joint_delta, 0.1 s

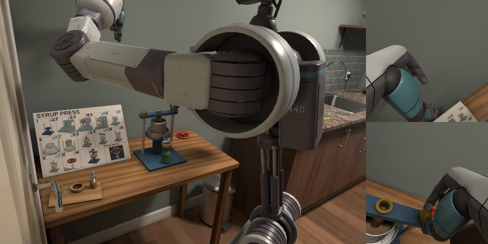R joints 46 60 -39 129 29 -100 81, 587 -340 277, 5 -3 -100, 82 -57 5, 11, tips 15 35 152, 25 78 154, 9 56 78. L joints 98 10 -51 79 58 -94 26, 781 -122 625, 0 -1 -100, -86 51 0, 31, tips 22 -22 153, 22 -94 155, 8 -54 93. Torso joints 546. Base. Camera -184 685 705, 52 -77 -37, -80 -59 8

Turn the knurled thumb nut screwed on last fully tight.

R505490497497491476513489t517545481i507458479m500500500 L500500500500500500500501t500500500i500500500m500500500 B500500500
